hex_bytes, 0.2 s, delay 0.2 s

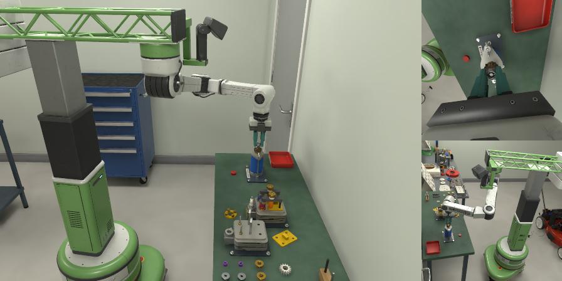R 223 636 1282, 0 100 0, 100 0 -3, 21. Base. Camera 807, 0 44 90, 100 0 0

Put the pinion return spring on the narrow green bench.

8D27A4798800800800FFF800800800
